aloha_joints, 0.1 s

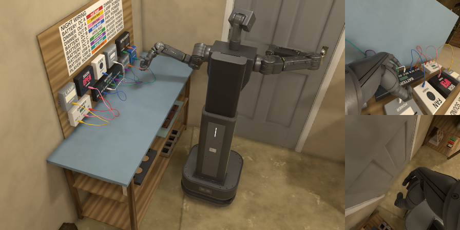R joints 92 64 -103 130 61 -71 165, 464 -188 944, 34 62 -71, 21 -78 -58, 12, tips 14 22 91, 14 56 92, 6 37 63, -8 34 56, -18 33 50. L joints 46 10 85 114 -87 -68 -156, 41 635 1002, -79 60 10, 20 11 97, 38, tips 13 -5 96, 13 -74 97, 6 -36 63, -8 -34 55, -18 -33 50. Torso joints 711. Base. Camera -1674 -212 2120, 73 25 -64, 34 -94 3
[0.797, 0.171, 1.482, 1.982, -1.524, -1.188, -2.728, 0.47, 0.013, -0.005, 0.096, 0.013, -0.074, 0.097, 0.006, -0.036, 0.063, -0.008, -0.034, 0.055, -0.018, -0.033, 0.050, 1.611, 1.113, -1.803, 2.273, 1.070, -1.241, 2.874, 0.15, 0.014, 0.022, 0.091, 0.014, 0.056, 0.092, 0.006, 0.037, 0.063, -0.008, 0.034, 0.056, -0.018, 0.033, 0.050, 0.711, 0.000, 0.000, 0.000]

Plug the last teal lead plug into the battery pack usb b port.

[0.791, 0.136, 1.482, 2.056, -1.607, -1.190, -2.737, 0.51, 0.013, -0.003, 0.099, 0.013, -0.077, 0.099, 0.006, -0.036, 0.062, -0.009, -0.034, 0.055, -0.017, -0.033, 0.049, 1.611, 1.113, -1.803, 2.273, 1.069, -1.240, 2.874, 0.15, 0.014, 0.022, 0.091, 0.014, 0.057, 0.092, 0.005, 0.037, 0.062, -0.009, 0.034, 0.056, -0.018, 0.032, 0.050, 0.712, 0.000, 0.000, 0.000]
